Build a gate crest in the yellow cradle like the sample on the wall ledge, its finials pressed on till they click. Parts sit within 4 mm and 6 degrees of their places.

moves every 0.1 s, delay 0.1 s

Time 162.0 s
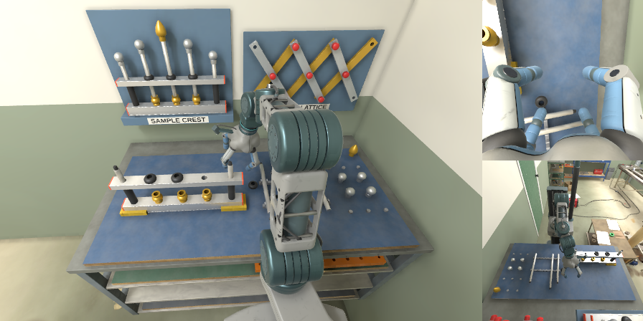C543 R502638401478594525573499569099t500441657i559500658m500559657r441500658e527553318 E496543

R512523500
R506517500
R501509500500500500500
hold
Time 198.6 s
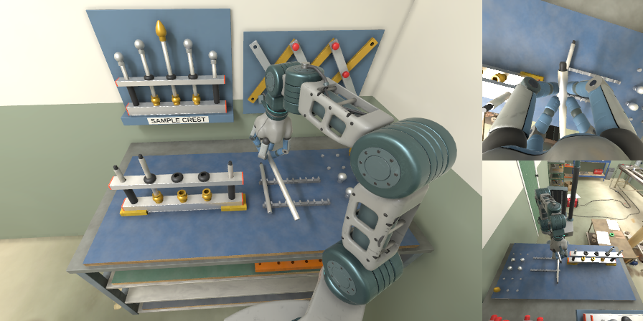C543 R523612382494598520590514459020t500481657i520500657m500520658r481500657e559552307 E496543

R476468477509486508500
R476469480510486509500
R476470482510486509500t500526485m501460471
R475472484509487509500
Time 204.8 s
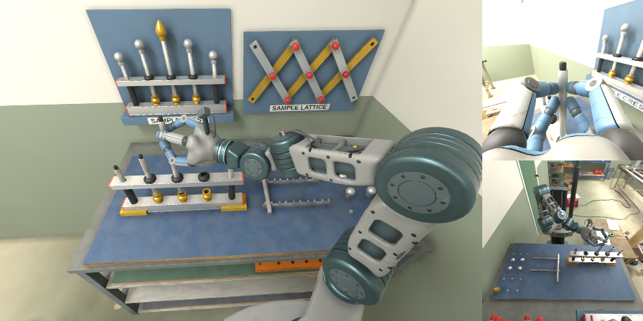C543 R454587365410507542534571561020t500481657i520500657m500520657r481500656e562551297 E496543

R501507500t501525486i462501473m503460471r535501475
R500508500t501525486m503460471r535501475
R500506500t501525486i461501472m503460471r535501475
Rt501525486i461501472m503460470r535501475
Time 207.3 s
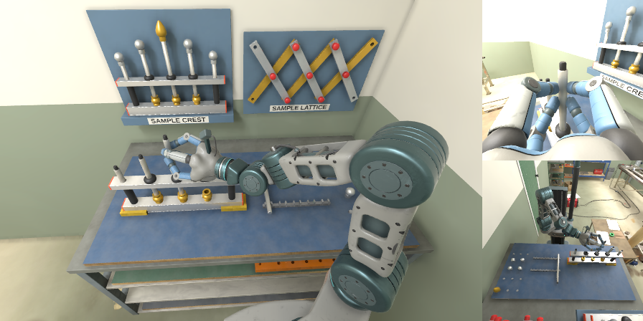C543 R453601365410507543535570562020t500481657i520500657m500520657r481500656e557552304 E496543

R500513500t501524486i462501472m504459470r535501475
R501511500t501524486i461501472m504460470r535501475
R501508500t501524486i462501472m504460470r535501475
R500505500t501524486i462501472m504460470r535501475
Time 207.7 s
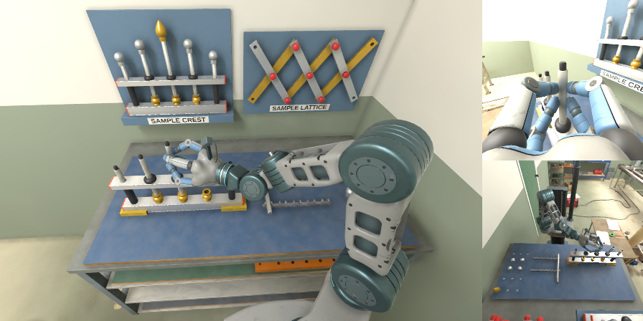C543 R454607365410507542535570562020t500481657i520500657m500520657r481500656e554554307 E496543

Rt501524486i462501472m504459470r535501475
Rt501524486i461501472m504460470
Rt501524486i461501472m504460470
Rt501524486i461501472m504460470
R500501500t501513494i479500488m502477487r519500489
R500502500t500501500i500500499m500500501r499500500
Rt500498500i502500500m500502500r498500500
R500501500t500496500i504500500m500504500r496500500
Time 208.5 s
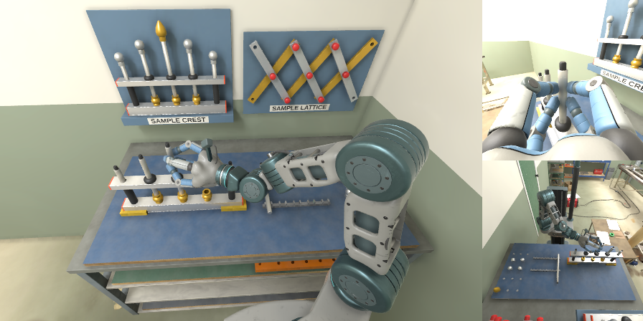C543 R453607365410507543535570562022t500480657i521500657m500521658r480500657e553554308 E496543

R500500500t500492499i507500500m500508499r492500500
Rt500491499i508500500m500508499r491500500
R503498499t500493500
R509498496t500497500i502500500m500502500r497500500
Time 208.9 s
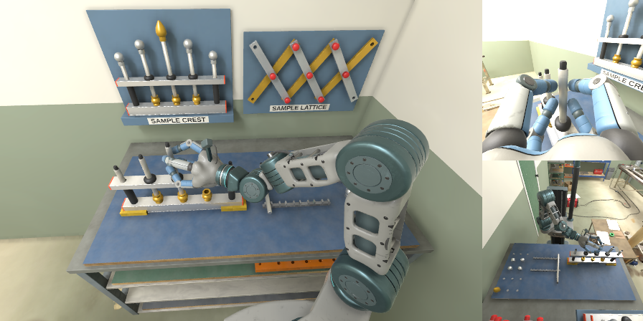C543 R453607365410507542535570562036t500473657i528500657m500528657r473500657e554554308 E496543

R516498493
R521497490499500499500t500501500m500499500
R526495488496500497500i499500500
R531493485491500494500
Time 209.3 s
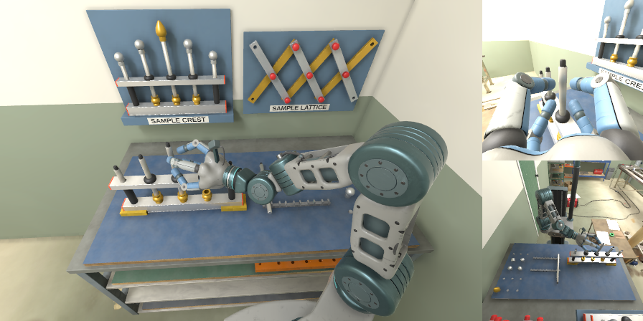C543 R461606362410509543536571561041t500470657i530500657m500530657r470500657e561552301 E496543

R538493485485501490500
R544493485480503486500
R547494487478505484500
R547495490476506484500
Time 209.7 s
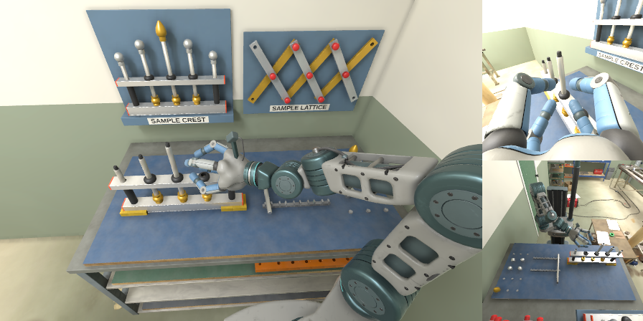C543 R475604356413528541546576546040t500471657i530500657m500530657r470500657e574551286 E496543

R545498495476507483500
R543501500476508483500
R541506506476509483500
R539511513477510483500
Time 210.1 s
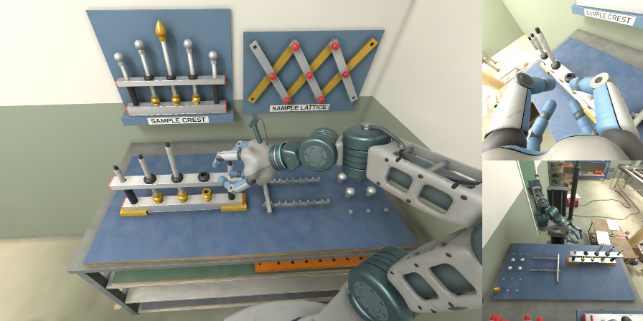C543 R497605353430563533569571510040t500471657i530500657m500530657r470500657e579551275 E496543

R534516520478511483500
R529520526478512482500
R525524533479513482500
R521528539481514481500
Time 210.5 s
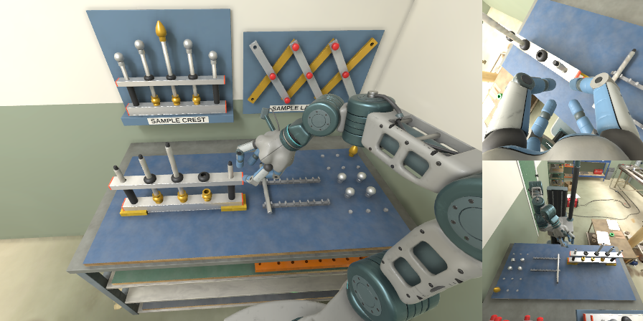C543 R510611360450584520582554481040t500471657i530500657m500530657r470500657e575550286 E496543

R517530541483515481500
R513531543485515482500e474514561
R511532544488515483500
R510533544490514485500
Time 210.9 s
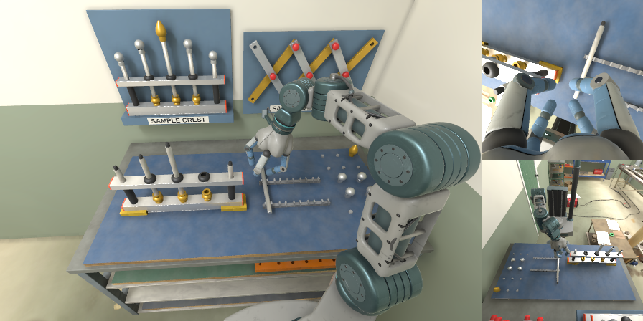C543 R520625378479598503585519450040t500471657i530500657m500530657r470500657e562555316 E496543

R507534543493512486500
R505535541495510488500
R504534534497507491500
R502531527499504494500
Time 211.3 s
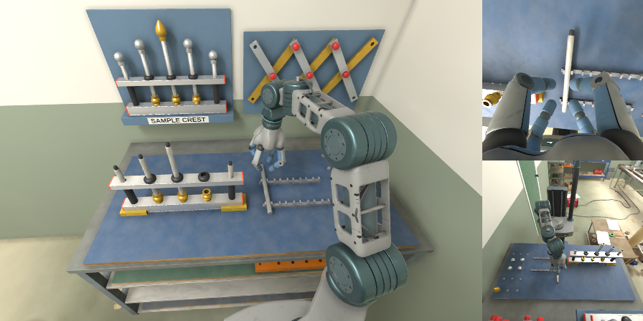C543 R524637392495600494577500437040t500471657i530500657m500530657r470500657e554562330 E496543

R500526520501502497500
R499520513
R498513508
hold
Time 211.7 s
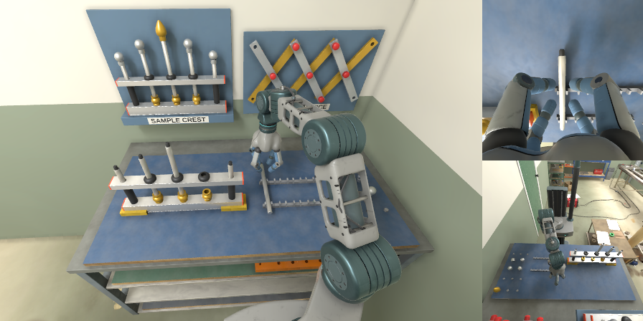C543 R525647401500600492574495433040t500471657i530500657m500530657r470500657e549569339 E496543

R499502501
hold
hold
R500505503e501506504
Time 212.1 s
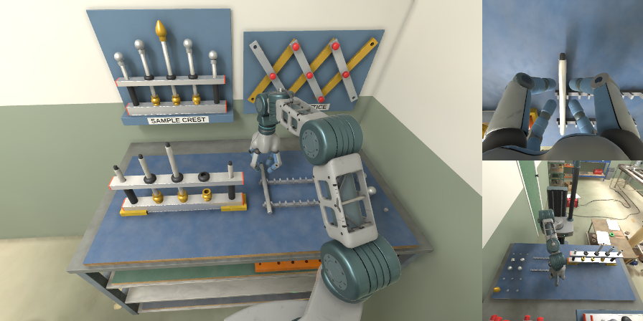C543 R525649402500600493575495433040t500471657i530500657m500530657r470500657e549569340 E496543

R499511506
R499517509
R499520510
R499518509500500500500
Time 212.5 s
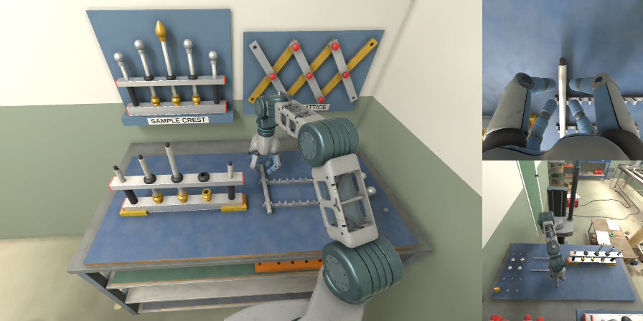C543 R525654405500600493575495434040t500471657i530500657m500530657r470500657e548574343 E496543

R500513507
R500507503
hold
R500500500
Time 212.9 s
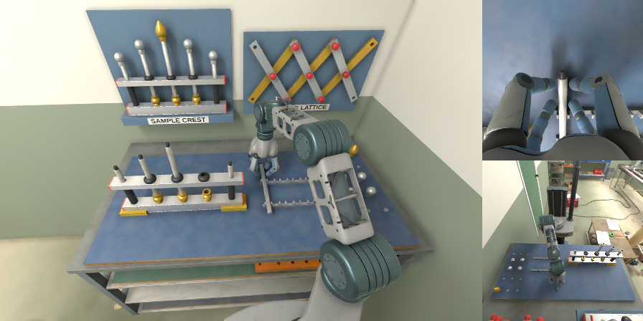C543 R525659407500600493575495434040t500471657i530500657m500530657r470500657e547576345 E496543

hold
Rt500504500i496500500m500495500r504500500
hold
Ri495500500
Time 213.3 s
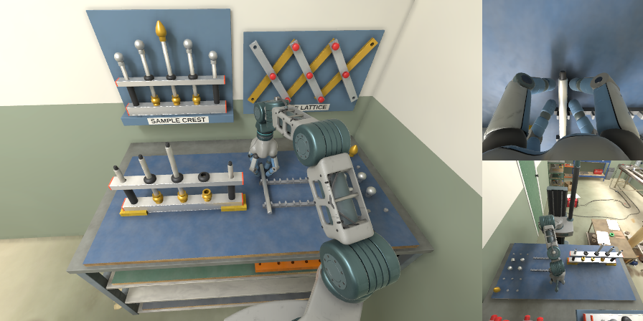C543 R524659407500600493575495434037t500472657i528500657m500528657r472500657e547576346 E496543

Rt500504500i495500500m500495500r504500500
Rt500504500i495500500m500495500r504500500
Ri495500500m500495500
Rt500499500i495500500m500499500r504500500
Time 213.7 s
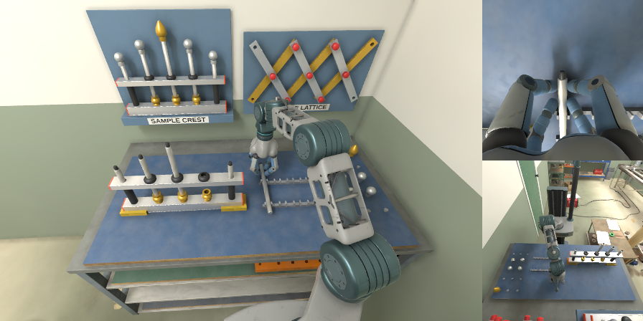C543 R524659407500600493575495434027t500477657i523500658m500523658r476500657e547576346 E496543

Ri501500500m500501500r504500500
Rt500510496i486500493m500485493r513500494
Rt500520490i472500483m500470483r527500484
R500499500t500527484i461500472m500460472r537500473
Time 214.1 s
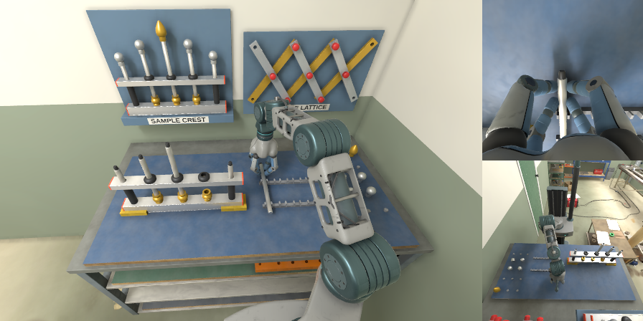C543 R524659407500600493575495434024t500478657i521500657m500521657r479500657e547576346 E496543

R500493500t500524486i463500474
R500486500m500463474r535500476
R500481500
R500478500
